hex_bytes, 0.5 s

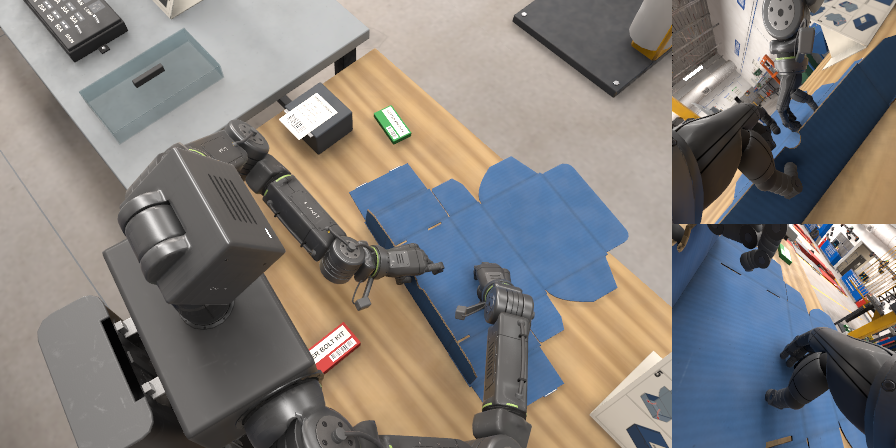R 249 1220 437, 1 100 1, 2 -1 100, 44, tips 12 12 104, 17 70 105, 3 66 105, -10 68 102, -23 70 92. L 127 1168 448, 40 92 6, -91 40 -14, 28, tips 12 -12 90, 13 -69 91, 5 -37 62, -8 -34 56, -18 -33 50. Base. Camera 2034, -4 90 44, 100 4 0

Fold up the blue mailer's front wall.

8027FD7FC8008008007EF7FB7EE80280080080080181180B8008008008008008006E77489027EC807800A5D7FE815800800800800800800800800800800800800800800800800
